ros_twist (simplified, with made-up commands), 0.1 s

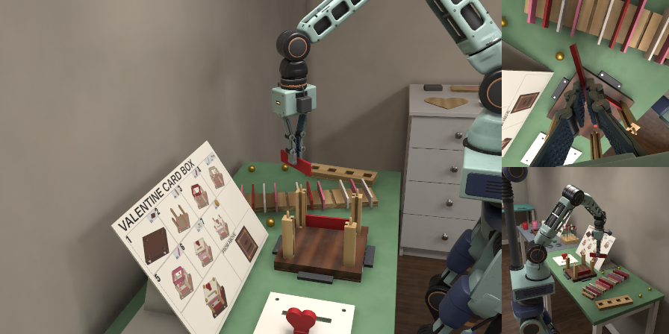R 493 185 1025, 0 0 -100, -55 -83 0, 5. Base. Camera 125 1183 1464, 41 -82 -40, -90 -42 -6

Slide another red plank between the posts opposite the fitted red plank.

twist: {linear: {x: -0.117, y: 0.180, z: 0.079}, angular: {x: 0.05, y: 0.03, z: 0.75}}
gripper: {position: 0.000}
cmd_vel: {linear: {x: 0.000, y: 0.000}, angular: {z: 0.00}}
